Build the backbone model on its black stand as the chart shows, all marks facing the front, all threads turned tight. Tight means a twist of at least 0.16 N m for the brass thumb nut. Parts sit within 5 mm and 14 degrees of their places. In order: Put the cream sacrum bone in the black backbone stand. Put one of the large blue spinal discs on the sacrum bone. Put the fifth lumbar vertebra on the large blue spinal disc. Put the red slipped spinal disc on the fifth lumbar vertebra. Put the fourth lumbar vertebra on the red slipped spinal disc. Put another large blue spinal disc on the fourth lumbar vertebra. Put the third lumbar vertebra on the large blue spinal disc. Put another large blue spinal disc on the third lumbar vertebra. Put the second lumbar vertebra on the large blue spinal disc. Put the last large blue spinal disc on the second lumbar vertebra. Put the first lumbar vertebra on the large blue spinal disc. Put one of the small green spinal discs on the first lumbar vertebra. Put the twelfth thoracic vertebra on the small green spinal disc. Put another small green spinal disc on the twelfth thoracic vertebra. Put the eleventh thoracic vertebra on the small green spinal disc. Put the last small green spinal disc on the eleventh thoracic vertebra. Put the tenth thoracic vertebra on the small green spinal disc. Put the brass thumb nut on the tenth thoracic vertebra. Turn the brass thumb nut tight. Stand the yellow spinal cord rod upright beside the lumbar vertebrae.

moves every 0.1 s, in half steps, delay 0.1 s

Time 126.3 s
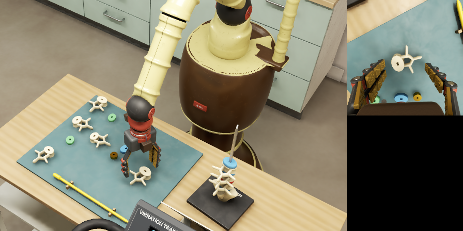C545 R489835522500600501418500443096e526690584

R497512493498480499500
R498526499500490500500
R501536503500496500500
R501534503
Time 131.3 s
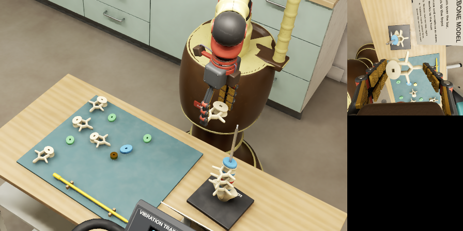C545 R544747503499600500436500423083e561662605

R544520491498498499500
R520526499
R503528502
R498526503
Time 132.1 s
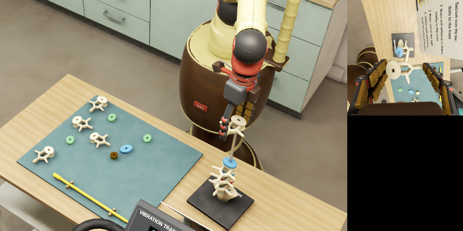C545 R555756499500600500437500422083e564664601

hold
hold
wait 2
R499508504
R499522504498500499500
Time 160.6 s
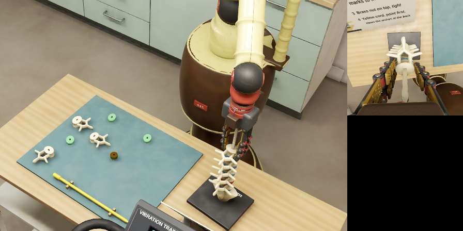C545 R559786504500600500422500563042e565668597

hold
hold
hold
R501494503
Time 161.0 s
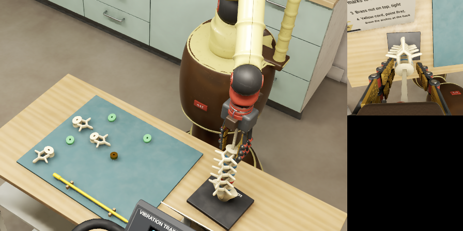C545 R559787504500600501422500563056e564668597

hold
hold
hold
R507490512
R517484525
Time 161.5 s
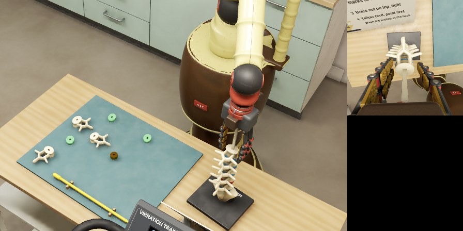C545 R559786504500600500422500563056e564668597

R527476551
R526474574
R507486593500502500500
R480506601500504500500
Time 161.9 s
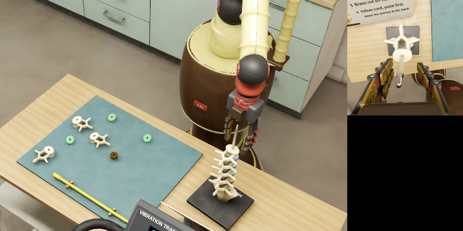C545 R563783512500600500422500563056e566664605

R452528595500510500500
R436538585500518500500
R423546574503528499500
R419548566503534499500
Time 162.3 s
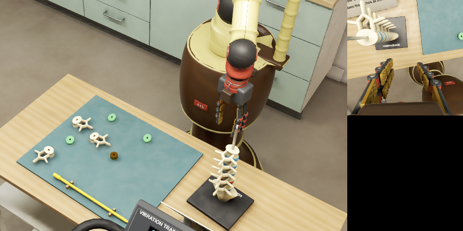C545 R556788531500600499427501568056e564660618

R416550560502536501500
R415552557501538503500
R413552553501538503500
R412552550499538502497
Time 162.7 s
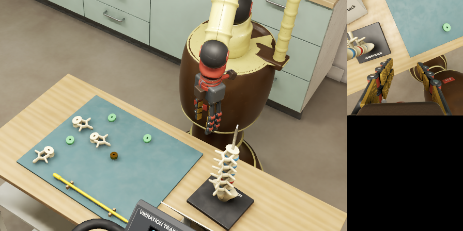C545 R539799543500600500446500584056e559661620

R409552548499538502500
R409554548502536501500
R409554548502536501500
R410554547501536503500
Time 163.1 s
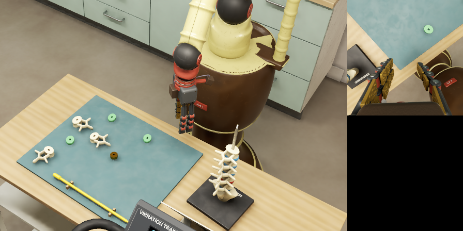C545 R521810553501600500470501595054e550664617

R409556548501534503500
R411556545501534503500
R422562540501534503500
R437564531501532503500
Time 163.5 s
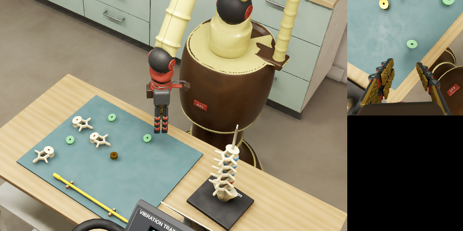C545 R500823563501600500497500600053e536671612

R461554520501522503500
R482538510499514504500
R496518502
hold
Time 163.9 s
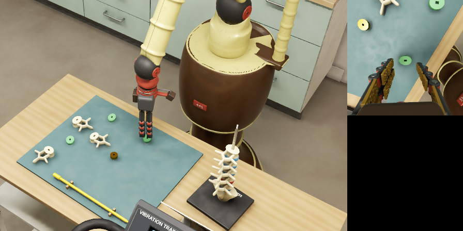C545 R493833566501600500511500599053e530676609

R502498501500500500500
hold
R499498502
R501502503500502500500
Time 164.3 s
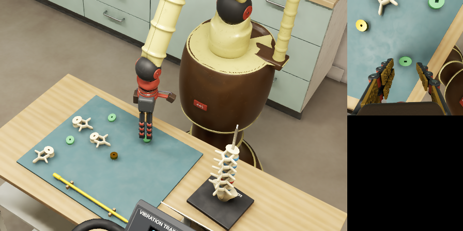C545 R494834566500600500512500599053e530676609

R502514504500506500500
R504530505500508500500
R502542504500508500500
R501540503499506502500
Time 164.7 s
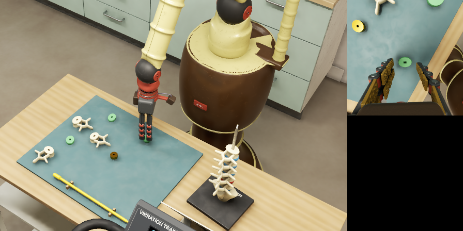C545 R494837566500600501515499599053e528678607

R501530503
R502516504
hold
R501498503
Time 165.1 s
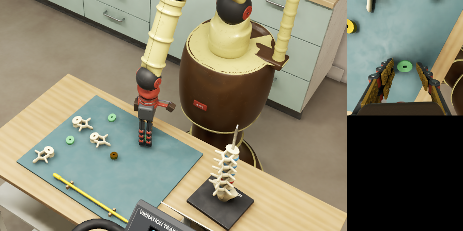C545 R494844567500600500518500598053e526683604

hold
R501498503500500500480
hold
hold
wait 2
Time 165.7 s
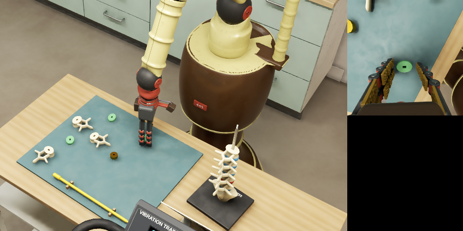C545 R494845567500600500518500598053e525683604

hold
hold
hold
R499492502
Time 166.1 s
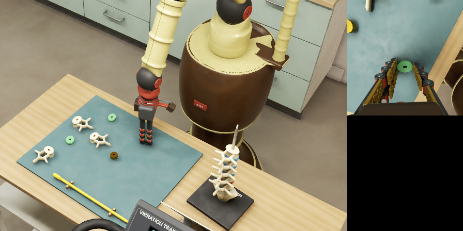C545 R494845567500600500518500598037e525683604

R499482502500500500495
R499464502
R502446501
R502442501
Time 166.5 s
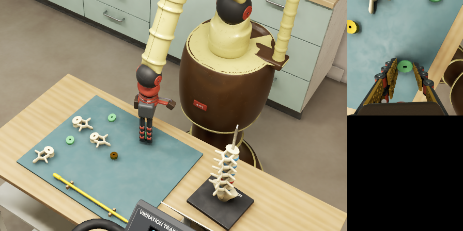C545 R494840567499600500518500598037e527681605

R501454503
R499474502
hold
hold
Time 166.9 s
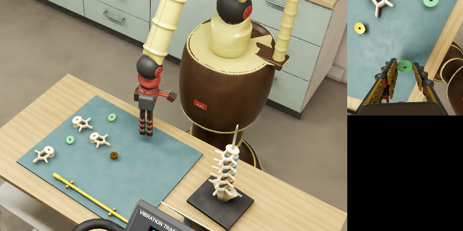C545 R494833567499600500518500598037e531675610

R501498503
hold
hold
hold
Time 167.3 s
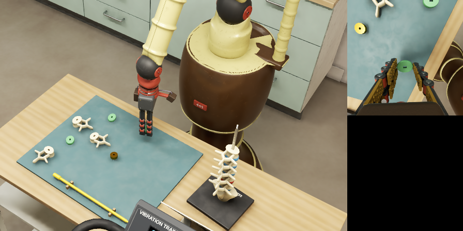C545 R494833567500600500518500598037e531675610

hold
R502498501
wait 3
R507484497498496499500
R514470490498492499500
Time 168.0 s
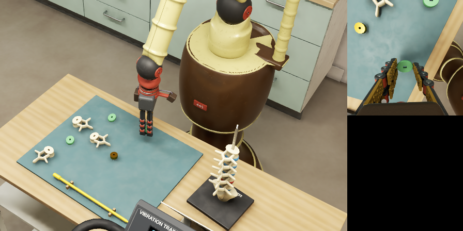C545 R494833567500600500518500598037e531675610

R525444476500486500500
R537424465500480500500
R546406456500476500500
R551404454501474498500
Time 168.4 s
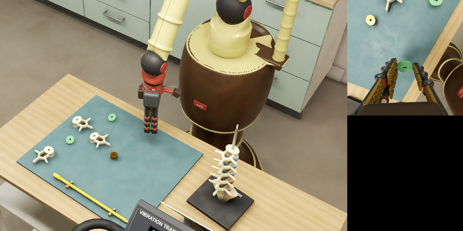C545 R499823562499600500509500600037e537670613

R549400453501474498500
R548400452501472498500
R548398452499472497500
R548400452499472497500
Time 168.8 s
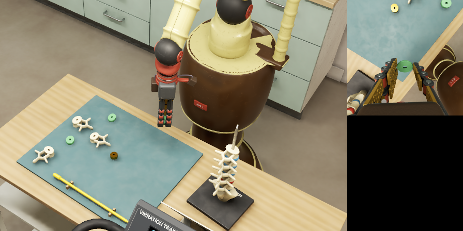C545 R510802551499600500488500599037e550662620

R549398453499474497500
R549400453501474498500
R548398452501474498500
R548400452501472498500
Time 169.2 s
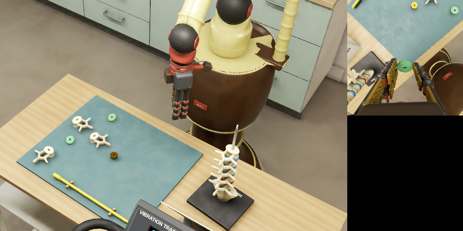C545 R519784543499600500472500596037e555659624

R549400453499472497500
R549400453498472499500
R553402448498472499500
R558410444500472500500
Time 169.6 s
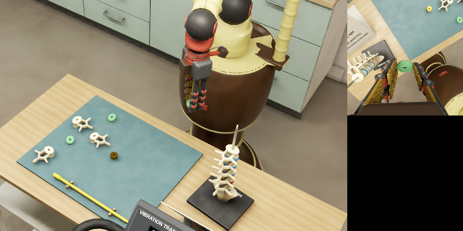C545 R529765533500600500454500589037e559656626

R565426437501470498500
R572440430501468498500
R580462425499468497500
R581480424498470499500
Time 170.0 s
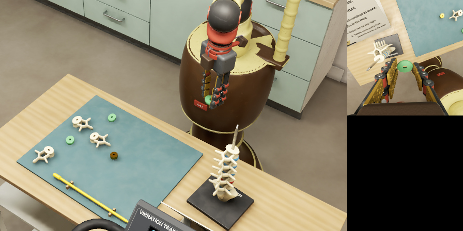C545 R542749520499600501436499577037e562656620

R571498434498476499500
R557510449498482499500
R534522470498488499500
R515526488
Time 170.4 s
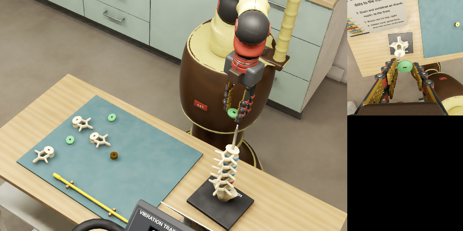C545 R557748506499600501424499565037e565660609

R503528499
R499526504
R501522503
R501516503
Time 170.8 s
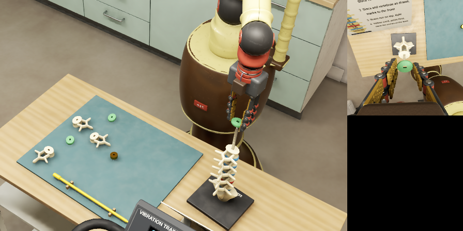C545 R559754504500600500422499563037e565662607

hold
R498500503
hold
hold
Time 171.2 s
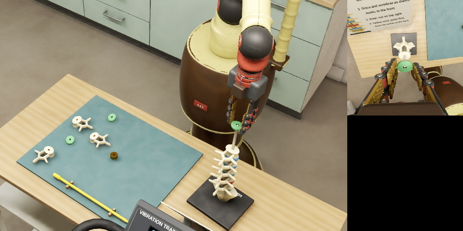C545 R559757504499600500422499563037e565662606

hold
hold
R501508503
R501522503
R501548503
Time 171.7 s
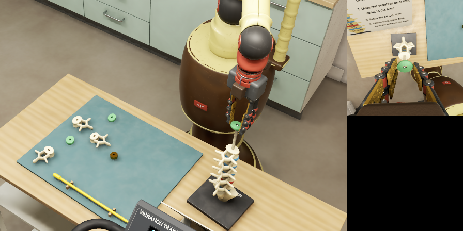C545 R559758504499600500422500563037e565662605

R501566503
R499580504
R501576503
R501556503
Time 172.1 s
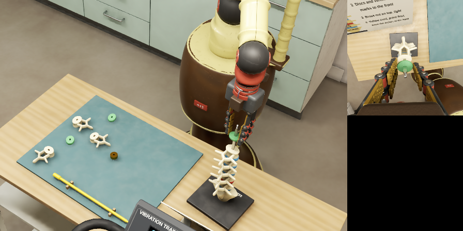C545 R559773504499600501422499563037e565666601

R499536504
R499522504
R499516504498500499514
hold
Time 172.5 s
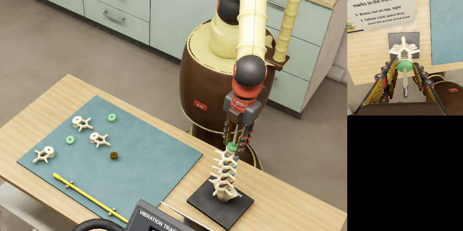C545 R559780504499600500422499563037e565667599

hold
hold
hold
hold
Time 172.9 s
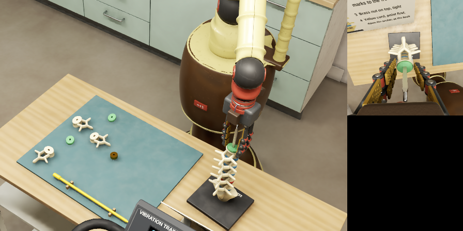C545 R559782504500600500422500563047e565667599

R499496504
hold
hold
R507490512
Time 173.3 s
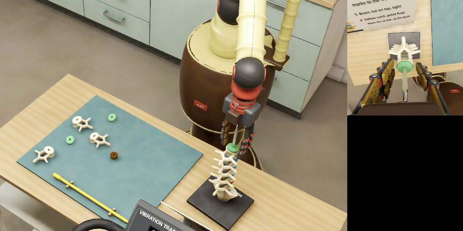C545 R559782504500600500422500563051e565667599

R517484525
R535472549
R542468568
R524474580
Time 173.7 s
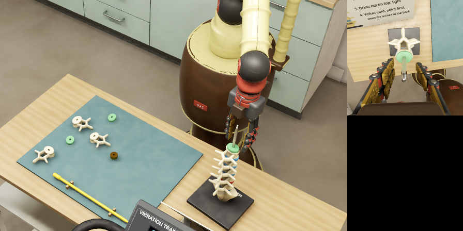C545 R564779510500600500422500563051e566665604

R492492583
R452514581503498499500
R428530577503496499505
R414536573503492499500
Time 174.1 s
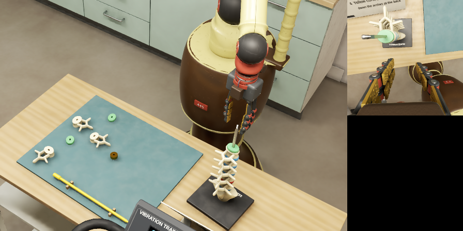C545 R560779526500600500422500562051e566659617

R410534568500486500500
R406534563500478500500
R402534558500472500500
R399534549502464501500
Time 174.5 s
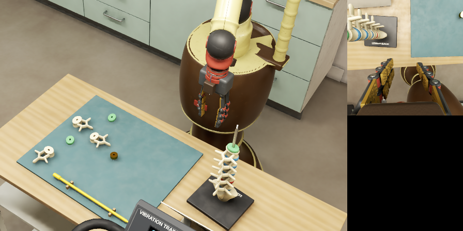C545 R542787539501600499415501553056e562658624

R398532543501460503500
R397532541501458503500
R399532542501458503500
R400532540501458503500
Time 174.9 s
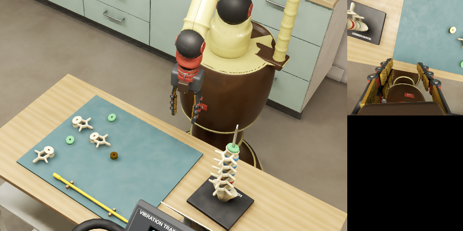C545 R521794548501600500404501528056e555660623

R398532539501458503500
R398532539499460502500
R397534541499460502500
R398534539501458503500
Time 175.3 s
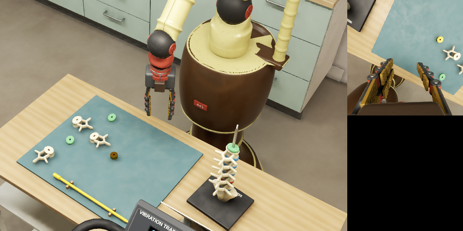C545 R501801555501600500400501500056e546663621

R398534539501458503500
R398532539501458503500
R398532539499458502500
R398532539499458502500
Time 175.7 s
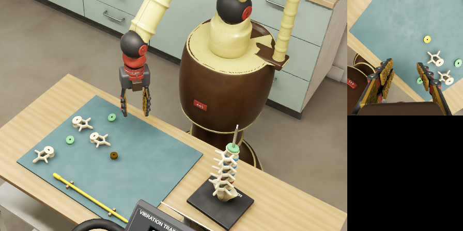C545 R481809563501600500404501471056e535667618

R398534539501458503500
R397532538501458503500
R397532538501458503500
R398532539499458502500
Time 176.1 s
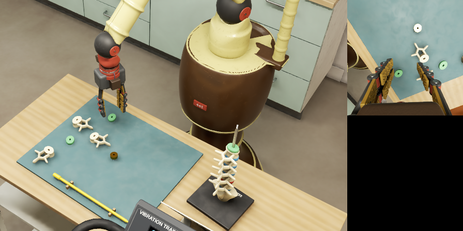C545 R460816571501600500417501445056e521674617

R399534537499458502500
R401534536501460503500
R403536535501460503500
R420542531501460503500
